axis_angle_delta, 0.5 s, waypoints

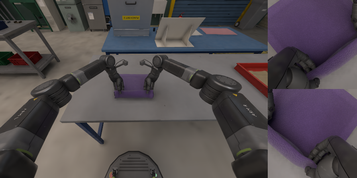R 524 -90 43, -71 16 -69, 71 19 -68, 13, tips 15 33 124, 21 61 126, 4 61 125, -12 56 122, -28 57 110. L 524 88 42, -71 -16 -69, -71 19 68, 16, tips 15 -32 124, 21 -62 125, 4 -63 126, -13 -57 122, -28 -59 109. Base. Head 0 46. Camera 103 0 558, 65 0 -76, 0 -100 0

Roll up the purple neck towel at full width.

right position: 1.6 0.0 -0.6; rotation: -0.03 1.00 0.01 9.0; gripper: 1.3; thumb: 0.0 0.0 0.0; index: 0.0 0.0 0.0; middle: 0.0 0.1 0.0; ring: 0.0 0.1 0.0; little: 0.0 0.1 0.0
left position: 1.7 0.1 -0.6; rotation: -0.01 1.00 -0.01 9.1; gripper: 1.4; thumb: 0.0 -0.1 0.0; index: 0.0 0.1 0.0; middle: 0.0 0.0 0.0; ring: 0.0 0.0 0.0; little: 0.0 0.0 0.0
base: 0.0 0.0 0.0
